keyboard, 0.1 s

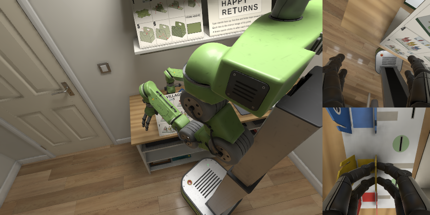R 3 872 927, 0 100 0, 25 0 -97, 0, tips 18 -7 146, 18 7 146, -18 6 146, -18 -7 146. L -111 713 562, 0 100 0, 79 0 61, 126, tips 18 74 147, 18 -74 147, -18 -74 147, -18 74 147. Base. Camera 932, -7 73 68, 100 10 0

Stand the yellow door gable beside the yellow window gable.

R> thumb 0 -4 1 index 0 6 2 middle 0 6 2 ring 0 -6 2
